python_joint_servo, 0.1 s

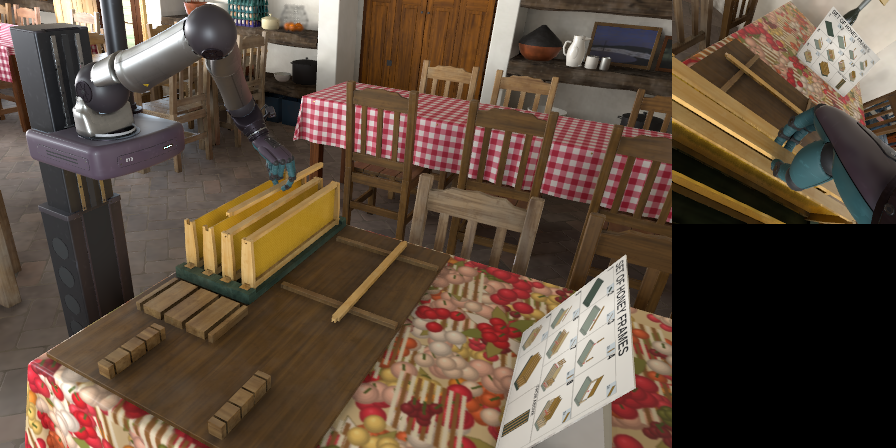R joints -3 64 62 124 64 -76 -47, 362 284 978, 2 0 -100, 100 1 2, 14, tips 15 34 123, 24 63 125, 6 63 125, -10 43 56, -22 42 51. Torso joints 825. Base. Camera 1100 -802 1526, -41 79 -45, 88 48 5
arm.servo_j([-0.060, 1.124, 1.076, 2.166, 1.116, -1.331, -0.825])
arm.gripper.move(0.014)
arm.move_thumb(0.015, 0.034, 0.123)
arm.move_index(0.024, 0.063, 0.125)
arm.move_middle(0.006, 0.063, 0.125)
arm.move_ring(-0.010, 0.043, 0.056)
arm.move_little(-0.022, 0.042, 0.051)
torso.move(0.825)
base.move(0.000, 0.000, 0.000)

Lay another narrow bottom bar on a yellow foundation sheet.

arm.servo_j([-0.162, 1.175, 1.056, 2.267, 1.101, -1.435, -0.649])
arm.gripper.move(0.000)
arm.move_thumb(0.016, 0.047, 0.119)
arm.move_index(0.023, 0.056, 0.123)
arm.move_middle(0.006, 0.056, 0.122)
arm.move_ring(-0.011, 0.042, 0.056)
arm.move_little(-0.021, 0.041, 0.052)
